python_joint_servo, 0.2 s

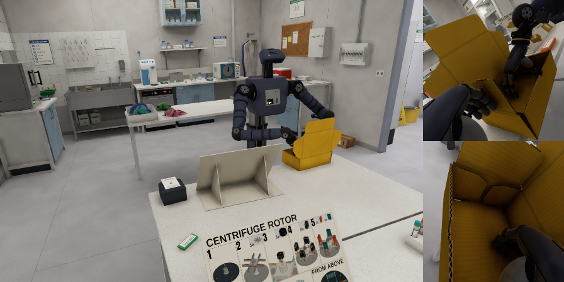R joints 38 26 -51 93 55 -63 -11, 522 -33 16, -4 4 -100, 53 85 1, 83, tips 15 -2 125, 21 95 125, 4 96 124, -13 97 121, -27 94 107. L joints 4 49 -18 121 67 -44 -11, 457 163 97, 18 -36 -91, -69 61 -38, 59, tips 15 -10 125, 21 -84 125, 4 -84 125, -12 -84 122, -27 -87 109. Torso joints 724. Base. Camera 1778 -1068 726, -89 31 -34, 34 94 -5
right.servo_j([0.670, 0.446, -0.896, 1.617, 0.962, -1.098, -0.196])
right.gripper.move(0.083)
right.move_thumb(0.015, -0.002, 0.125)
right.move_index(0.021, 0.095, 0.125)
right.move_middle(0.004, 0.096, 0.124)
right.move_ring(-0.013, 0.097, 0.121)
right.move_little(-0.027, 0.094, 0.107)
left.servo_j([0.062, 0.863, -0.309, 2.120, 1.174, -0.760, -0.201])
left.gripper.move(0.059)
left.move_thumb(0.015, -0.010, 0.125)
left.move_index(0.021, -0.084, 0.125)
left.move_middle(0.004, -0.084, 0.125)
left.move_ring(-0.012, -0.084, 0.122)
left.move_little(-0.027, -0.087, 0.109)
torso.move(0.724)
base.move(0.000, 0.000, 0.000)

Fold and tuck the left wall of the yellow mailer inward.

right.servo_j([0.662, 0.444, -0.901, 1.591, 0.973, -1.092, -0.215])
right.gripper.move(0.082)
right.move_thumb(0.015, -0.001, 0.125)
right.move_middle(0.004, 0.096, 0.125)
right.move_little(-0.027, 0.096, 0.106)
left.servo_j([0.092, 0.855, -0.326, 2.008, 1.456, -0.711, -0.570])
left.gripper.move(0.061)
left.move_index(0.021, -0.086, 0.125)
torso.move(0.723)
